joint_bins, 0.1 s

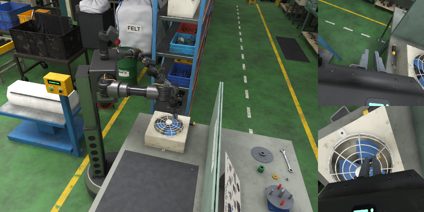R joints 95 22 -118 95 -56 -8 -75, 581 -162 173, 21 7 -97, 82 -55 14, 10. L joints 61 51 -75 123 -38 -58 -70, 585 225 249, 80 -17 -58, -21 -98 0, 16. Torso joints 910. Base. Camera 228 -1582 1363, 12 79 -60, 99 -12 4

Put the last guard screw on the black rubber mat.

127 143 128 136 135 117 126 18 128 128 128 128 128 128 128 37 128 128 128 128
